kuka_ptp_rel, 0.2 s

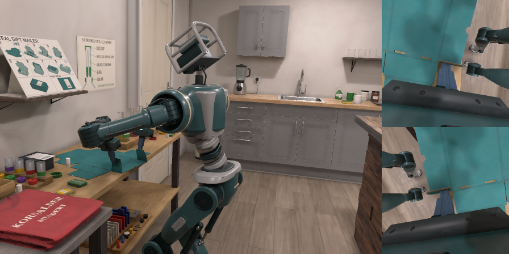R joints 64 45 -75 106 82 -75 -33, 434 -120 68, 0 33 -94, 100 1 0, 0. L joints 67 45 -79 106 83 -73 -30, 433 113 68, 0 -33 -95, -100 -1 0, 0. Torso joints 347. Base. Camera -606 1353 574, 43 -88 -20, -89 -45 4

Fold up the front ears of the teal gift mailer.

R: PTP_REL {A1 -1.48, A2 -2.70, A3 -0.32, A4 -1.31, A5 -1.38, A6 2.23, A7 0.88}
L: PTP_REL {A1 -1.55, A2 -2.74, A3 -0.14, A4 -1.61, A5 -0.78, A6 2.25, A7 0.05}
